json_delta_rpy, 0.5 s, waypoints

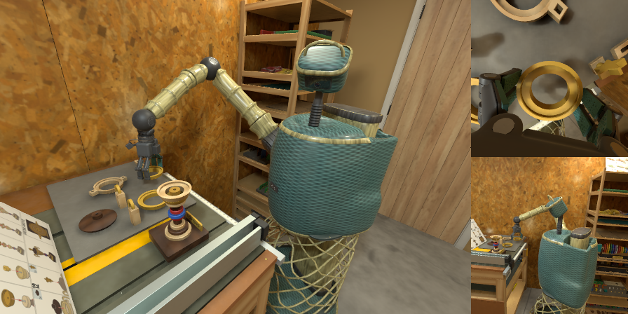R 693 -227 941, 0 0 -100, -50 -87 0, 101. Base. Camera 658 668 1401, -34 -84 -41, -93 36 4

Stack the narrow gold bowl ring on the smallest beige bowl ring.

{"arm": {"position": {"x": -12.3, "y": 64.5, "z": 95.7}, "rotation": {"roll": -0.1, "pitch": -0.1, "yaw": 9.0}, "grip": 0.81}}
